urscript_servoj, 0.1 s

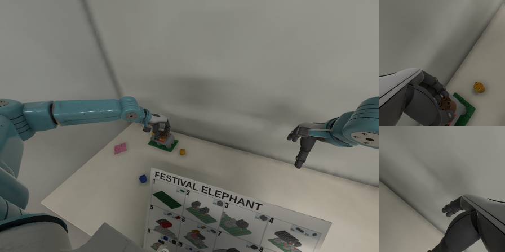R joints 99 47 -86 115 -121 81 -110, 526 -177 260, 0 0 -100, 100 0 0, 96, tips 15 -12 123, 21 106 124, 4 106 125. L joints 93 73 -100 109 65 -43 32, 511 338 145, 0 -1 -100, -96 26 0, 24, tips 15 -28 124, 24 -66 125, 6 -67 125. Torso joints 302. Base. Camera 148 34 586, 70 30 -65, 40 -92 0
servoj([1.7362, 0.8151, -1.4956, 2.0093, -2.1081, 1.4180, -1.9210]) # right
rq_move(0) # right
set_thumb([0.015, -0.012, 0.123]) # right
set_index([0.021, 0.106, 0.124]) # right
set_middle([0.004, 0.106, 0.125]) # right
servoj([1.6155, 1.2755, -1.7382, 1.9070, 1.1364, -0.7559, 0.5506]) # left
rq_move(192) # left
set_thumb([0.015, -0.028, 0.124]) # left
set_index([0.024, -0.066, 0.125]) # left
set_middle([0.006, -0.067, 0.125]) # left
set_torso([0.302])
set_base([0.000, 0.000, 0.0000])

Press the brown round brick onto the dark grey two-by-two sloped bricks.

servoj([1.7353, 0.8177, -1.4954, 2.0110, -2.1096, 1.4155, -1.9207]) # right
servoj([1.6162, 1.2735, -1.7381, 1.9067, 1.1363, -0.7592, 0.5515]) # left
rq_move(232) # left
set_thumb([0.016, -0.048, 0.117]) # left
set_index([0.022, -0.055, 0.122]) # left
set_middle([0.005, -0.056, 0.121]) # left
set_base([0.000, 0.000, 0.0362])
